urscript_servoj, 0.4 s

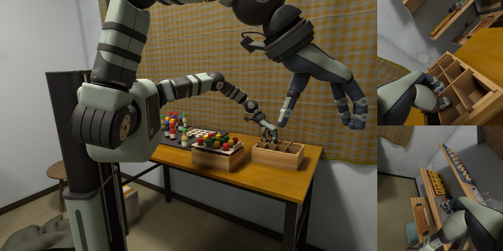R joints 166 -15 -45 110 -47 -25 0, 470 -306 379, 0 0 -100, 100 0 0, 81, tips 13 -10 103, 18 89 104, 3 90 105, -11 90 102. L joints 104 28 -31 50 -61 -14 -17, 590 414 82, -1 -11 -99, -89 45 -4, 12, tips 12 -28 105, 20 -52 106, 6 -53 105, -8 -34 51. Torso joints 676. Base. Camera 310 -656 472, -11 96 -27, 99 10 -4
servoj([2.9012, -0.2586, -0.7895, 1.9270, -0.8216, -0.4355, 0.0010]) # right
rq_move(0) # right
set_thumb([0.013, -0.010, 0.103]) # right
set_index([0.018, 0.089, 0.104]) # right
set_middle([0.003, 0.090, 0.105]) # right
set_ring([-0.011, 0.090, 0.102]) # right
servoj([1.8200, 0.4947, -0.5418, 0.8705, -1.0729, -0.2440, -0.2996]) # left
rq_move(216) # left
set_thumb([0.012, -0.028, 0.105]) # left
set_index([0.020, -0.052, 0.106]) # left
set_middle([0.006, -0.053, 0.105]) # left
set_ring([-0.008, -0.034, 0.051]) # left
set_torso([0.676])
set_base([0.000, 0.000, 0.0000])

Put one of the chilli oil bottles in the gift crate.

servoj([2.9022, -0.2588, -0.7901, 1.9282, -0.8219, -0.4354, 0.0002]) # right
servoj([1.9139, 0.4740, -0.6013, 0.9636, -1.0879, -0.2441, -0.3050]) # left
rq_move(195) # left
set_thumb([0.012, -0.023, 0.105]) # left
set_index([0.020, -0.056, 0.106]) # left
set_middle([0.006, -0.057, 0.105]) # left
set_ring([-0.008, -0.034, 0.055]) # left
